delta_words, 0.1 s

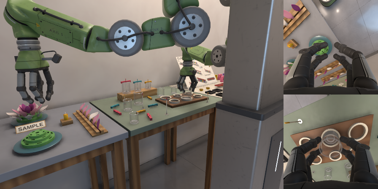R 281 265 1079, 0 100 1, -96 0 -29, 47, tips 19 -31 147, 18 31 146, -18 32 146, -18 -33 146. L -336 142 537, 0 100 0, -5 0 -100, 16, tips 18 16 146, 18 -16 146, -18 -16 146, -18 16 146. Base. Camera 1149, -1 26 97, 100 4 0

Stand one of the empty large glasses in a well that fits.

R right 0 tipaway 0 open 4t500498500i500503500m500503500r500498500 L right 0 open 1i500499500m500499500r500501500 B500500500
